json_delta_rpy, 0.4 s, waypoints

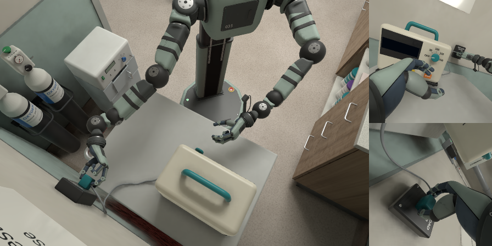R 623 -694 1118, 73 -68 4, 68 73 -1, 38, tips 14 14 104, 20 67 105, 5 62 103, -8 35 51. L 536 -212 1050, -30 -91 -29, -91 36 -19, 48, tips 12 -9 104, 20 -69 105, 5 -70 105, -9 -34 55. Camera 850 -389 1910, -40 7 -91, 24 97 -3

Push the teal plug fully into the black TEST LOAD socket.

{"right": {"position": {"x": -0.9, "y": 2.2, "z": 1.7}, "rotation": {"roll": 0.0, "pitch": -0.1, "yaw": 0.0}, "grip": 0.72, "thumb": {"thumb_x": -1.1, "thumb_y": -8.4, "thumb_z": 0.1}, "index": {"index_x": 0.1, "index_y": 6.0, "index_z": 0.0}, "middle": {"middle_x": -0.1, "middle_y": 16.7, "middle_z": 2.8}, "ring": {"ring_x": 0.0, "ring_y": -1.3, "ring_z": 3.9}}, "left": {"position": {"x": -1.5, "y": 1.6, "z": 0.8}, "grip": 0.60, "thumb": {"thumb_x": 0.4, "thumb_y": 0.4, "thumb_z": -0.1}, "index": {"index_x": 0.0, "index_y": -0.2, "index_z": 0.0}, "middle": {"middle_x": 0.0, "middle_y": -0.5, "middle_z": 0.0}, "ring": {"ring_x": 0.0, "ring_y": 0.0, "ring_z": 0.1}}}
